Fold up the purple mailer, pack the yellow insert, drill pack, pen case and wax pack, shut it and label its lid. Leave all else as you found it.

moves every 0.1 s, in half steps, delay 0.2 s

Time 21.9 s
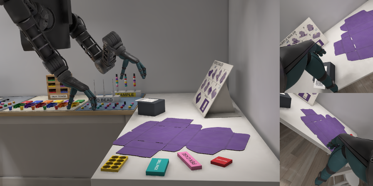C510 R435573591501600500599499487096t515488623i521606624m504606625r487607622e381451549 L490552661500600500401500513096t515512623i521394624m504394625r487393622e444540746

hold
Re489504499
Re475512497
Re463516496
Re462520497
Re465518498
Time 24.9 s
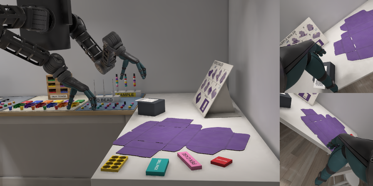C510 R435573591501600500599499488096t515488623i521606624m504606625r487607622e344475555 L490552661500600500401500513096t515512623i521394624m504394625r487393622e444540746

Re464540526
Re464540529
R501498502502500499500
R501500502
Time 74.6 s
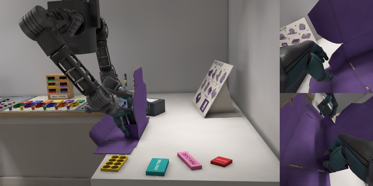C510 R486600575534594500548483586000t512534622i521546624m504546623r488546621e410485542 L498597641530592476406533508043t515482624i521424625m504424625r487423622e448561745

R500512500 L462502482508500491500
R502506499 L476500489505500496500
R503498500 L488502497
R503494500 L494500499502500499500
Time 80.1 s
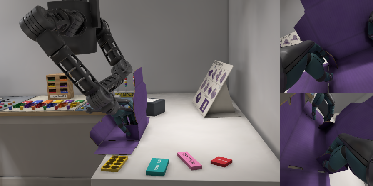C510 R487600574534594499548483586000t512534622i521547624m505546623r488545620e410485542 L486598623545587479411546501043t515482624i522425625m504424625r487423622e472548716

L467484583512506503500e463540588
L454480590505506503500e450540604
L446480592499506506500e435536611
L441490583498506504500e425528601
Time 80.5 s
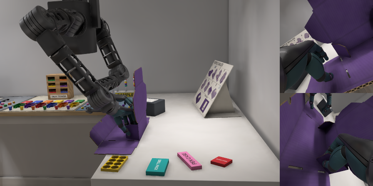C510 R487600574534594499548483586000t512534622i521547624m505546623r488545620e410485542 L482596636544589489411545510043t515482624i521424625m504424625r487423622e467555730

L438506563498504504500e429520575
L440518540e434512545
L453524517498502501500e446508522
L468520508
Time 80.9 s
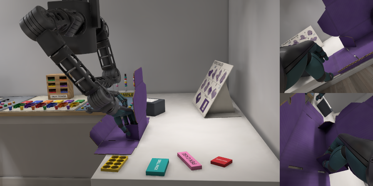C510 R487600574534594499548483586000t512534622i521547624m505546623r488545620e410485542 L469594652541590487410542513043t515482624i521424625m504424625r487423622e453560749

L484512502500500500500
hold
hold
hold
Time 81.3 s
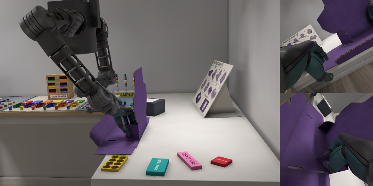C510 R487600574534594499548483586000t512534622i521547624m505546623r488545620e411485542 L464598653540590486410542513043t515482624i521424625m504424625r487423622e446562752

hold
L500500503
hold
L499500506
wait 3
L500500490
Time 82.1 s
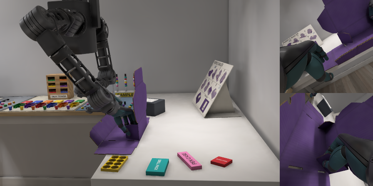C510 R487600574534594499548483586000t512534622i521547624m505546623r488545620e411485542 L464597654540590486410542513043t515482624i521424625m504424625r487423622e446562752

L502498473500502500500
L507496451500504500500
L514492440500506500500
L526482443
L537472453500504500500e523496458
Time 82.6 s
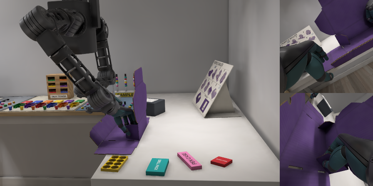C510 R487600574534594499548483586000t512534622i521547624m505546623r488545620e411485542 L464597648540590486411542515043t515482624i521424625m504424625r487423622e446562748

L544470459501502502500e527494463
L547474457500502503500e524492463
L542484453494500505500t501498500e515492465
L532496451487500506500t502498500e511494468
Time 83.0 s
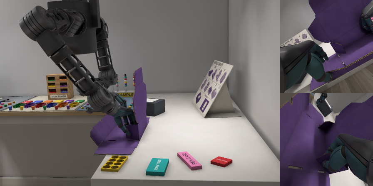C510 R487600574534594499548483586000t512534622i521547624m505546623r488545620e410485542 L470593639540590485411542517044t514483624i521424625m504424625r487423622e449561739

L518508449478500507500t503497500e504496476
L505516452471502508500e499498486
L488522456469502509500e491500489
L474526462473500508500e484500487
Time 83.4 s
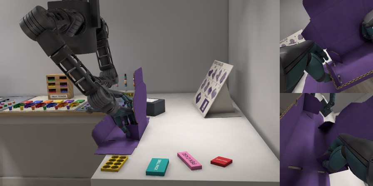C510 R487600574534594499548483586000t512534622i521547624m505546623r488545620e410485542 L478591627536591477409540514044t513483624i521424625m504424625r487423622e451560732

L465526469482500507500e482500484
L467522481488500504500t502501501
L479510493
L496494501
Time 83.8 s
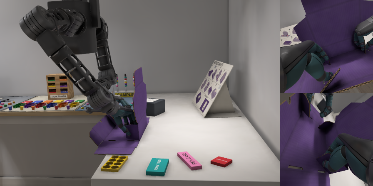C510 R487600574534594499548483586000t512534622i521547624m505546623r488545620e411485542 L474595618531587461407536508041t515480624i521424625m504424625r487423622e449560729

L509466508t501502500
L516444513502500499500t500502500
L518428516505500496500
L518426516506502495500e522498505
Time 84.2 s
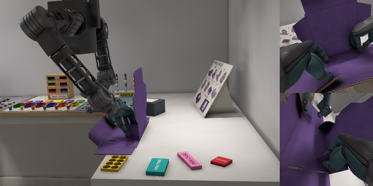C510 R487600574534594499548483586000t512534622i521547624m505546623r488545620e411485542 L472595617530586459407536507041t516481625i521424625m504424625r487423622e448560729

L511438517511508491500t499501499
L505456516516514488500
L500476516522518485500t499500500
L498488514525522483500
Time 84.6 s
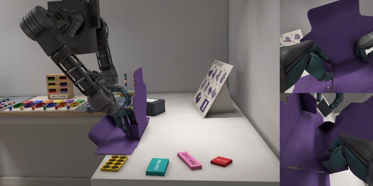C510 R487600574534594499548483586000t512534622i521547624m505546623r488545620e410485542 L476580620532587462408539510043t516482625i521424625m504424625r487423622e452560731

L497494515527524483500
L497496515527524483500
L497498512527524483500
L496500511526524482500e535490505
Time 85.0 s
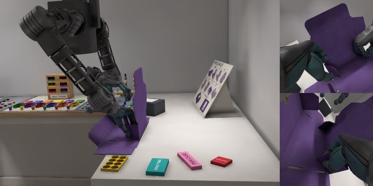C510 R487600574534594499548483586000t512534622i521547624m505546623r488545620e410485542 L477576623537588471416545530043t515482625i521424625m504424625r487423622e457559733

L493502508526524482500e534488504
L495504507527524483500e531488501
L494506505527524483500e528488500
L495506507526524484500
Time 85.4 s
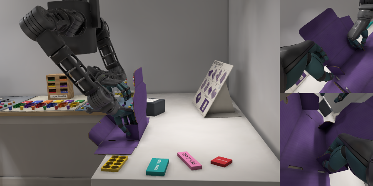C510 R487600574534594499548483586000t512534622i521547624m505546623r488545620e410485542 L476576625545587480429548551043t515482625i521424625m504424625r487423622e463557734

L495506507526524484500
L495506507527524483500
R495512504 L494506505527524483500
R495504504 L494506505527524483500
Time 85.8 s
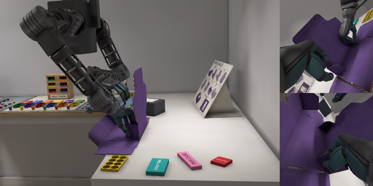C510 R487600574534594499548483586000t512534622i521547624m505546623r488545620e411485542 L476577625552585488445544571043t515482625i521424625m504424625r487423622e469555735

R497500502 L494506505527524483500
R498496504 L494506505526524482500
R501494507 L495506504525524483500e529482495
R502496509 L497506505526524484500
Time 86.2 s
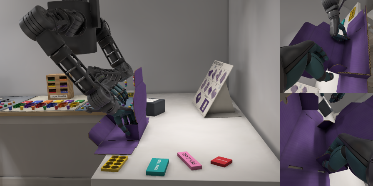C510 R487599574534594499548483586000t512534622i521547624m504546623r488545621e410485542 L475578627561579495463535586043t515482625i521424625m504424625r487423622e473552734

R502500512 L497506505527524483500
R502502509 L497508505527524483500
L495508504526524482500
R500504503t506528488r502495497 L497506505527524483500
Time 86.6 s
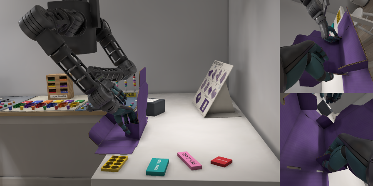C510 R487598575533594500548483586000t512534622i521546624m504546624r487546621e410485542 L475578628569572497482521596043t515482625i521424625m504424625r487423622e479549733

R498508501 L495506504526522484500
R498514501 L497506505524520486500e522480490
R498518501 L497506505518516488500
R500520500r500497498 L500504503512510493500
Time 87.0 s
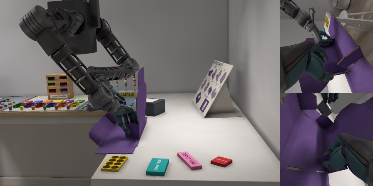C510 R487599576533594500548483586000t512534622i521546624m504546624r488546621e410485542 L474579628577563498499505600043t515482625i521424625m504424625r487423622e483546732

R497520500 L500502503506506498500
Rr500499499 L500500503502502499500
hold
hold
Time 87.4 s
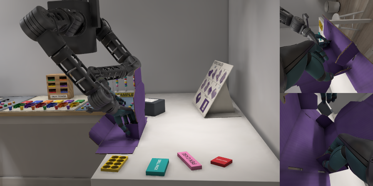C510 R487600576534594500547483586000t512534622i521546624m505546623r488545620e411485542 L474580628581559497508495600043t515482625i521424625m504424625r487423622e486543730

hold
L501510502
L504522502
L507542502500498500500
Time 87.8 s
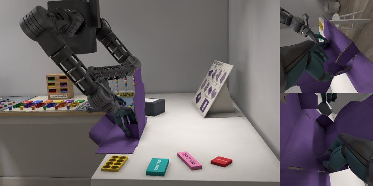C510 R487600576534594500548483586000t512534622i521546624m504546623r488546620e411485542 L474580629581558496508495600043t515482625i521424625m504424625r487423622e486543730

L511556501
L513566500500496500500e488510497
L513568500e488510494
L514562499500496500500
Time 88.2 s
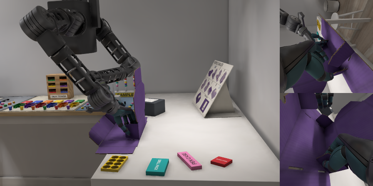C510 R487600576534594500548483586000t512534622i521547624m504546623r488546620e411485542 L475587628581558497507495600043t515482625i521424625m504424625r487423622e484545731

L517550499e481514505
L522530498e483512511
L526514500e491508515
L531502501
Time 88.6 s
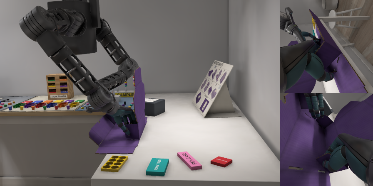C510 R487600576534594500548483586000t512534622i521547624m504546623r488546620e411485542 L478599628581558499504495600043t515482625i521424625m504424625r487423622e481547730

L534500501
L537500501
L537502501
L537504501
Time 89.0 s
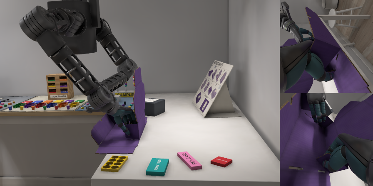C510 R487600576534594500548483586000t512534622i521546624m504546623r488546620e411485542 L484600627581559499505495600043t515482625i521424625m504424625r487423622e481547732

L534506501
L525506503
L515504503
L508502504t499500499
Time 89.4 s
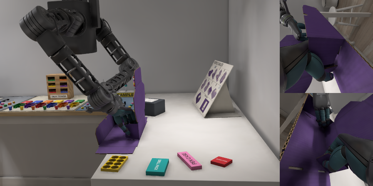C510 R487600576534594500548483586000t512534622i521547624m504546623r488546620e411485542 L491601626581559499504495600043t515482625i521424625m504424625r487423622e483546733

L505502503
hold
hold
hold
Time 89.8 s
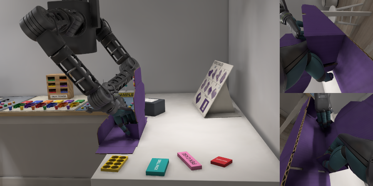C510 R487600576534594500548483586000t512534622i521547624m504546623r488546620e411485542 L492601626581559499504495600043t515482624i521424625m504424625r487423622e483546733

R500516500 Lt500501500i500505500m500504500r500506500
R501512502 L502502503t500501501
R503504500 L504502502500498500500i500505500m500504501r500506500
R506498501 Li500505500m500504500r500506500
R507494499 Li500504500m500505500r500506500
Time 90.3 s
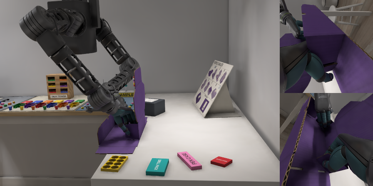C510 R487600576534594499548483586000t512534622i521547624m504546623r488546620e411485542 L493601626581559499504495600040t514483624i521429625m504427625r487429622e483546733

R507490499 L501500502i500505500m500505500r500506500
R506492501 Li500505500m500505500r500506500
Li500505500m500505500r500506500
Li500505500m500505500r500506499
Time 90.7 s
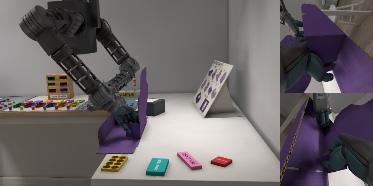C510 R488598576533594500548483586000t512534622i521546624m504547624r488547621e410485542 L493601626581559500503495600036t514484625i521434625m504432625r487435622e483546733

R500500500 Li500505500m500505500r500506499
Li500505500m500505500r500506500
Li500505500m500505500
Li500505500m500505500r500504500
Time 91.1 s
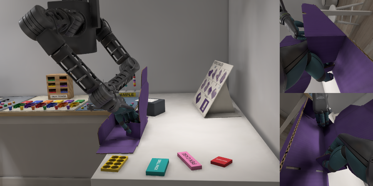C510 R488598576533594500548483586000t512534622i521546624m504547624r488547621e410485542 L493601626581559500503495600028t515483625i521441625m504439625r487444621e483546733

Li500505500m500505500r500503500
Li500505500m500505500
Lt501493500i500501500m500500499r500503500
Lt501485498i500505498m500501499
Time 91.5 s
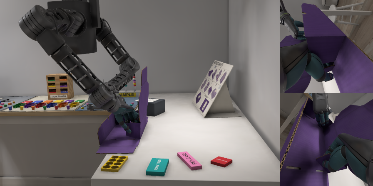C510 R488598576533594500548483586000t512534622i521546624m504547624r488547621e410485542 L493601626581559500503495600022t515483625i521447626m504446625r487449622e483546733

Lt502474494i499510495m500504498
Lt503468488i499516491m501508496
Rr501496498 Lt503474489r501505498
Lt503474489i499517492m500508497r501507497
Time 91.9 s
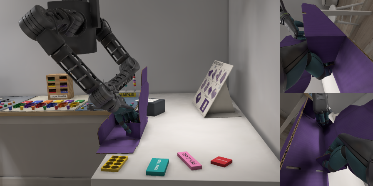C510 R488598576533594500548483586000t512534622i521546624m504547624r488547621e410485542 L493601626581559500503495600001t516467622i520453623m504449624r487450622e483546733

Lt503476490i500519492
Lt503474489i499520491m500509497
Rt505522492i498486493m500493496 Lr502506497
Rt502509498i499494498m500497499r500498499 L503504500t503472488m502507497
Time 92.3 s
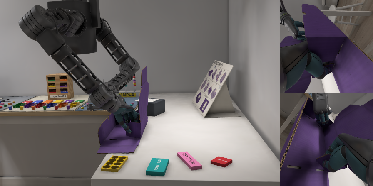C510 R488598576533594500547483586000t512534622i521546624m504547624r488548621e410485542 L493601626581559500504495600000t515466622i520454624m503452623r487452622e483546733

Rt500499500i500501500m500501500r500501500 L503506498500500500500
Rt500498500i500503501m501503500r500503500 L502508490
Rt501496500i500506501m501505500r500505500 L502512486501500502500r500503498
Rt502485500i500523500m501517500r500518500 L500516484501500502500
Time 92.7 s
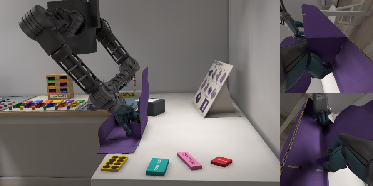C510 R488598576533594500548483586000t511532623i521547624m504548625r488549622e410485542 L493601626580560500504495600000t515467623i521455624m503453624r488453621e483546733

Rt503477501i500526501m500521501r500522500 L502520486501500502500e484508487
R501496502t503480500i500521500m500516500r500516500 L502520490501498502500r500500501e479514493
Rt502492501m500512501r500511500 L502518493i498520489m501504497r501501500e479514496
R500494500t501501501r500507500 L503516498e486510498
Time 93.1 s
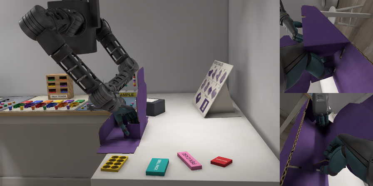C510 R488598576534594500548483586040t514514624i521570626m504567625r488569622e410485542 L493603622579561500504495600000t516466623i521453624m504455623r488456619e482546730

Rt500506501r500507500 Li498518490m501505497r500502499
Rt500508500
Rt500508500i500497500m500498500r499495500
R501498502t501516498i500492499m500495499r499493500
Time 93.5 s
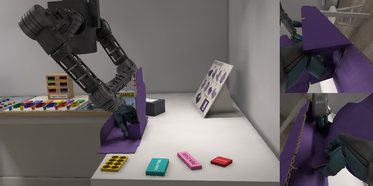C510 R488597576534594500548483586049t515511625i521575625m504575626r488576621e409484542 L493603621579562500504495600000t516465622i520453625m504455623r488457619e479548729

Rt502523496i500488498m500493498
Rt500504500i500504500m500503500r500504500
hold
Rt499492501 L500518503
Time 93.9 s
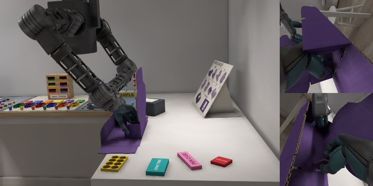C510 R488597576534594500548483586028t516525623i521566624m504570624r487571621e409484542 L493603621579562500504495600000t516465622i521452625m504455623r488457619e479548729

Rt500496500r500503500 L500522503e485510504
Rt500499500r500503500 L501524504e482512507
hold
hold
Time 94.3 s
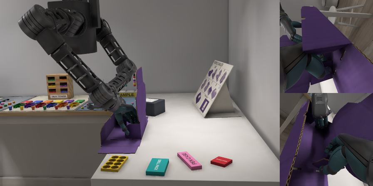C510 R488597576534594500547483586043t515517624i521576625m504576625r488575621e409484542 L493603621579562500504495600000t516465622i521452625m504455623r488457619e479548729

L499522506502500499500
Rr499502501 L499522506500500497500e488508502
L499522506501500494500e483512504
Le484512502
Rr499502500
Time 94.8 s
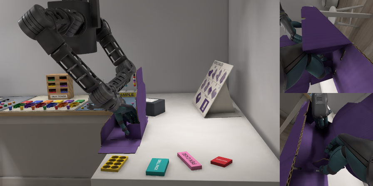C510 R488597576534594500547483586043t515517624i521576625m504576625r488576621e409484542 L493603621579561500504495600000t516465622i521452625m504455623r488457619e477549730

hold
hold
R500488500
R498472501
R497448500e465474505
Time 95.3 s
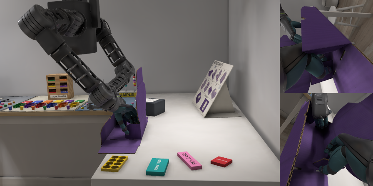C510 R488597576534594500547483586043t515517624i521576625m504576625r488576622e409484542 L493603621579561500504495600000t516465622i521452625m504455623r488457619e476550731

R497432500e457466507
R495430497503506500500
R489442493506514501500
R482468487512522503500
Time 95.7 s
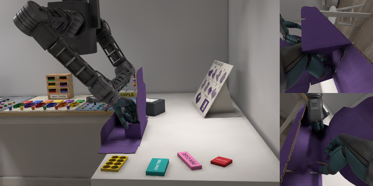C510 R488588576534594500547483587043t515517624i521576625m504576625r487577622e404480543 L493603621579561500504495600000t516465622i521452625m504455623r488457619e476551731

R476488483515530503500r500499500
R477502480518534503500
R478506479518536503500r501499500
R484506477520536502500
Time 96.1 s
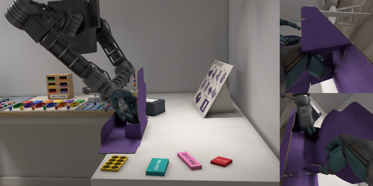C510 R486580574533594501556479580043t515518624i521576625m504576625r487578622e396474545 L493603621579561500504495600000t516465622i521452625m504455623r488457619e476550730

R488506476517536502500
R494506477517536502500
R495506478518536503500
R495508478518536503500
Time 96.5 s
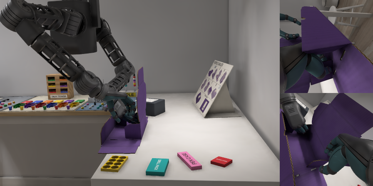C510 R482581570532595506576471558043t515517624i521576625m504576625r488577622e390476547 L493603621579561500504495600000t516465622i521452625m504455623r488457619e476550730

R495508478518536503500
R497508477518538503500
R500506477518536503500
R504506476517536502500
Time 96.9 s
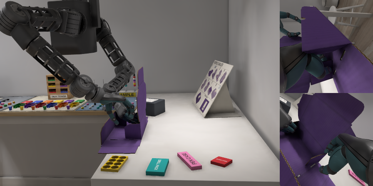C510 R481582566532594509587467536043t515518624i521576625m504576625r488577622e384480549 L493603621579561500504495600000t516465622i521452625m504455623r488457619e476550730

R510506474517536502500
R513506474517536502500
R514506476517532502500
R512506483514526502500
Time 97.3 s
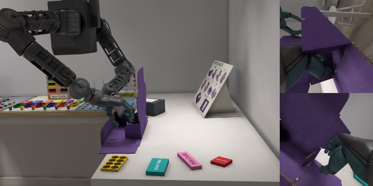C510 R482584560533593513594466505043t515518624i521576625m504576625r488577622e379486552 L493603621579561500504495600000t516465622i521452625m504455623r488457619e476550730

R508504491508518501500
R503502498504508502500
hold
R499500498
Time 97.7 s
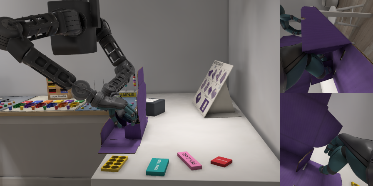C510 R485584557535592516593468485043t515518624i521576625m504576625r488577622e375493555 L493603621579561500504495600000t516465622i521452625m504455623r488457619e476550730

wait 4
R497500500
hold
R496500501
hold
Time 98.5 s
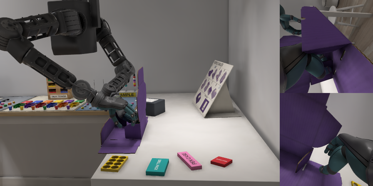C510 R485584556534592517593468484043t515518624i521576625m504576625r488577622e375493555 L493603621579561500504495600000t516465622i521452625m504455623r488457619e476550730

hold
hold
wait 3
Re503498498
Re506494495
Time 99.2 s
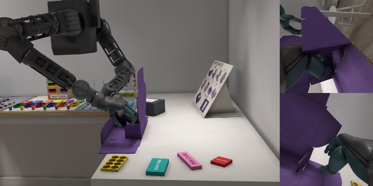C510 R485584556534592517593468484043t515518624i521576625m504576625r488577622e375493555 L493603621579561500504495600000t516465622i521452625m504455623r488457619e476550730

Re508492494
R499500498e506492495
Re508490494
Re511486491
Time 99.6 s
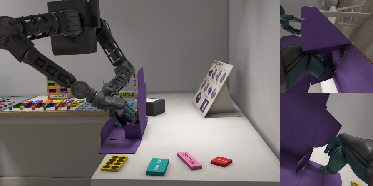C510 R485584556534593517593468484043t515518624i521576625m504576625r488577622e376492555 L493603621579561500504495600000t516465622i521452625m504455623r488457619e476550731

Re514482489
Re514482489
Re518482488
Re522474485
